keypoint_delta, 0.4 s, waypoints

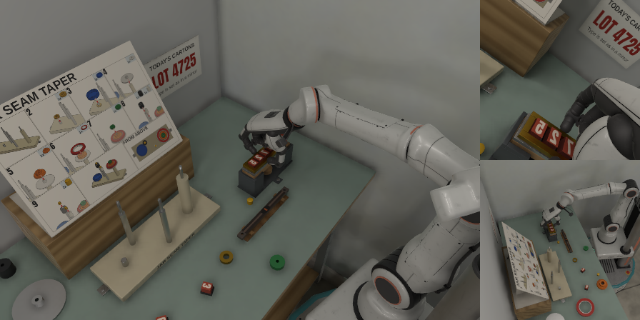R 59 830 825, -1 100 1, -76 -2 64, 25, tips 24 33 155, 24 96 157, 9 64 90, -15 60 80, -31 59 72. Camera 920, -1 71 70, 100 1 0

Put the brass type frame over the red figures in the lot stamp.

R501494499504501497495501504t499497501i499507501m500499508r501496505l501496504
